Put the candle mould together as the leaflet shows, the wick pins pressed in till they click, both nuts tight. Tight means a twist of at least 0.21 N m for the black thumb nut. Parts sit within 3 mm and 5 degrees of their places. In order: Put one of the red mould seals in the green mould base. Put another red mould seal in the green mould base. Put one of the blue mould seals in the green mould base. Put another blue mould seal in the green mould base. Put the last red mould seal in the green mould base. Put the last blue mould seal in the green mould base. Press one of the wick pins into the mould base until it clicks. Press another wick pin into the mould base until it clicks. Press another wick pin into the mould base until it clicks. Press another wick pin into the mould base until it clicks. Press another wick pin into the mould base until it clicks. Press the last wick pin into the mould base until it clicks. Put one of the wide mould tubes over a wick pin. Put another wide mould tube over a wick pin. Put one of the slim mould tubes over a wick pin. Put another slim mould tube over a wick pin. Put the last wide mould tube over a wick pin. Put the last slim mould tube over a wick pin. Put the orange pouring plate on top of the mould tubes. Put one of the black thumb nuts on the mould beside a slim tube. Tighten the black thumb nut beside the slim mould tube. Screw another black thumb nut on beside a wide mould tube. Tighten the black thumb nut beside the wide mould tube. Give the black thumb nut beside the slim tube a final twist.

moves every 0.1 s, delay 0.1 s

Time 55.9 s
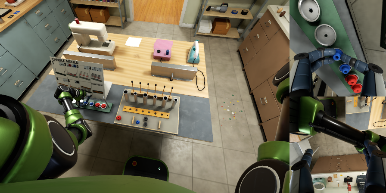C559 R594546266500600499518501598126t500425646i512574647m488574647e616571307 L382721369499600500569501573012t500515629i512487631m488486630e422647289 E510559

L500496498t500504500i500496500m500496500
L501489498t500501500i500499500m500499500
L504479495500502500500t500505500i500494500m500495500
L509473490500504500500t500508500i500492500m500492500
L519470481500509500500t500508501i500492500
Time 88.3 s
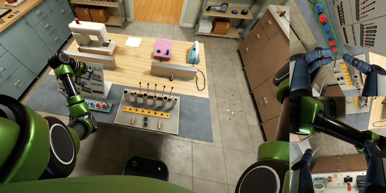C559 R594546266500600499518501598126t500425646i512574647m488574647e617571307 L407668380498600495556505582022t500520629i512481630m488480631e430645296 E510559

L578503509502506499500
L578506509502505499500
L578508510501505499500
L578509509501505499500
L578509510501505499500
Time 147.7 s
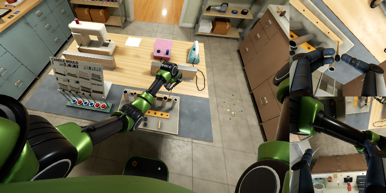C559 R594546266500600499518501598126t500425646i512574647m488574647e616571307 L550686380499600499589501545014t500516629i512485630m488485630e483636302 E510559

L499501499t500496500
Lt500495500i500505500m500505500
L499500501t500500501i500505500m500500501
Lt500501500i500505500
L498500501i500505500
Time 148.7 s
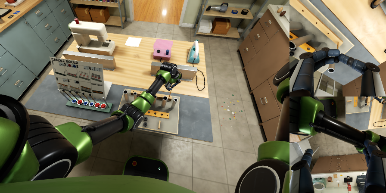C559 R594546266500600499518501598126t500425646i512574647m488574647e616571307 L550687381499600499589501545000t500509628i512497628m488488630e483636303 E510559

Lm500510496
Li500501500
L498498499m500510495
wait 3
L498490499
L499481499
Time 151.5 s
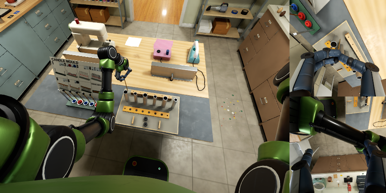C559 R594546266500600499518501598126t500425646i512574647m488574647e617571306 L463665384498600493576506565000t500509629i512498627m488489631e450646299 E510559

L438511474498492502500
L436514467497491502500
L435517463497491501500
L437518462497492501500m500512492
L444517465498493501500
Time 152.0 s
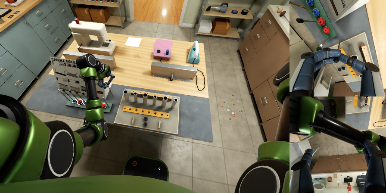C559 R594546266500600499518501598126t500425646i512574647m488574647e616571307 L436671373498599489567510573000t500509629i512498627m488489631e442650291 E510559

L452515469498494501500
L463513476
L472511482499497501500
L484507489
L492503494
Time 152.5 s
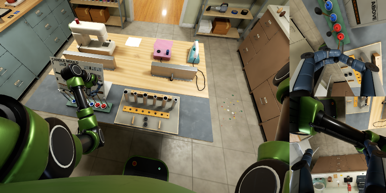C559 R594546266500600499518501598126t500425646i512574647m488574647e617571307 L418677362498599487562512578000t500509629i512498627m488489631e438653282 E510559

hold
hold
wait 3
L501500499
hold
hold
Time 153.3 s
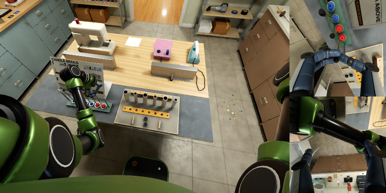C559 R594546266500600499518501598126t500425646i512574647m488574647e617571307 L417677361498599486561512578000t500509629i512498627m488489631e438653281 E510559

Lt500495498
hold
hold
L500499500502500499500
L500500500505500499500
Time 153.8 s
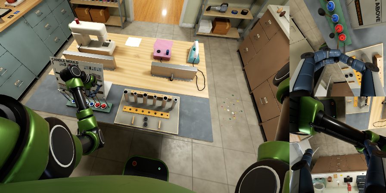C559 R594546266500600499518501598126t500425646i512574647m488574647e616571307 L418678361498599487561512578000t500509629i512498627m488489631e438653281 E510559

L500501500507500499500
L500503499
L500505499
L500506499
L500507499
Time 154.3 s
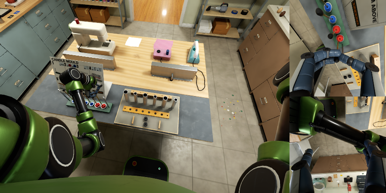C559 R594546266500600499518501598126t500425646i512574647m488574647e616571307 L418678362499600493561507579000t500509629i512498627m488489631e439654278 E510559

L500507499
L499507499
L499509499
L499511498
L499499499
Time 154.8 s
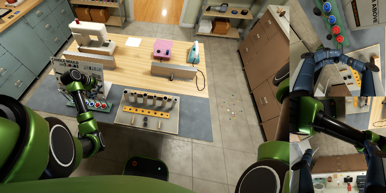C559 R594547266500600499518501598126t500425646i512574647m488574647e616571307 L417681363499600493562506579000t500509628i512498627m488489629e438654278 E510559

hold
Lt500494497m500510496
hold
hold
hold
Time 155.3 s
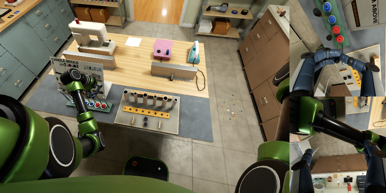C559 R594546266500600499518501598126t500425646i512574647m488574647e617571307 L418680362499600493561506579000t500510630i512498627m488490629e439654277 E510559

L500493497
L500488498500500501500
L500488499
hold
hold
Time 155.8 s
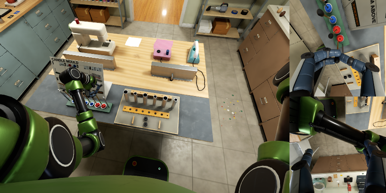C559 R594546266500600499518501598126t500425646i512574647m488574647e616571307 L418677362498600493561507579000t500510630i512498627m488490629e439654278 E510559

hold
Lt500492495m500510496
hold
L500499499503500500500
L499500499507500501500
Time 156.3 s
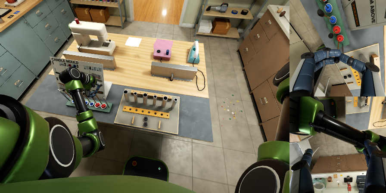C559 R594546266500600499518501598126t500425646i512574647m488574647e616571307 L418677362498600493561507579000t500510629i512498627m488489630e439654278 E510559

L499502499508500502500
L499504498506500501500
L500506498
L500507499
L500507499
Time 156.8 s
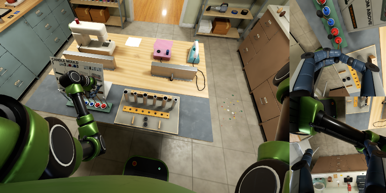C559 R594546266500600499518501598126t500425646i512574647m488574647e616571307 L418678362497600501561501579000t500510629i512498627m488489630e440655274 E510559

L500507499
L500507499
L500507499
L499509499
L499500499m500509497
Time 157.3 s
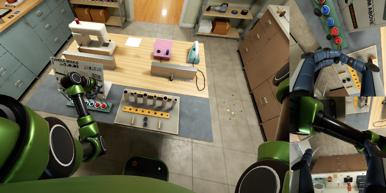C559 R594547266500600499518501598126t500425646i512574647m488574647e616571307 L418681363497600501561501579000t500509628i512498627m488489629e440655274 E510559

hold
hold
hold
hold
hold
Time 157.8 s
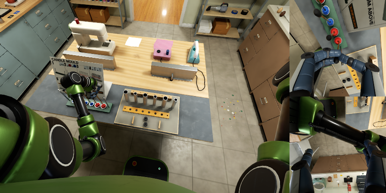C559 R594546267500600499518501598126t500425646i512574647m488574647e616571307 L418680362497600501561501579000t500509629i512498627m488489629e440655273 E510559

L500499498
L500493498
L500487499
L499487500t500496498i500499501m500508497
Lt500498499i500497502m500507497
